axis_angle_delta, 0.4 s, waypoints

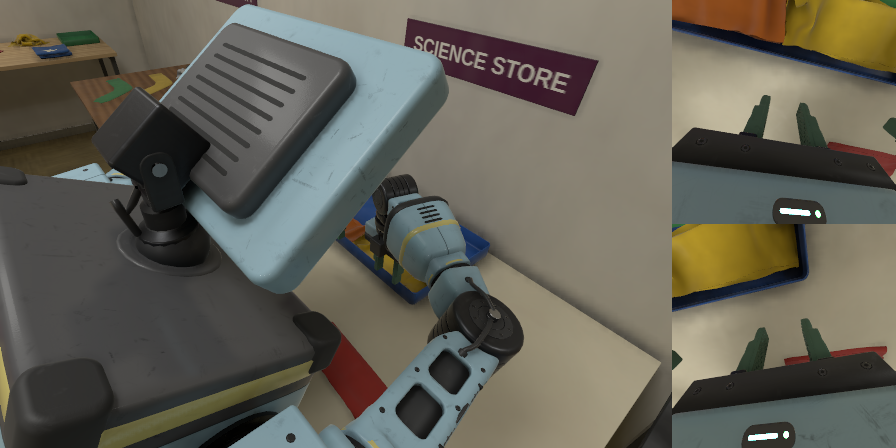R 542 47 111, 4 -2 -100, -4 -100 2, 46. L 546 235 113, 6 0 -100, -6 -100 0, 37. Base. Camera 50 -326 714, 52 59 -62, 76 -65 2

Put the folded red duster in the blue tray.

right position: 0.3 0.0 -0.2; rotation: -0.05 0.97 -0.22 0.1
left position: 0.2 0.0 -0.2; rotation: 0.00 0.94 -0.33 0.1
base: -2.6 0.0 0.0
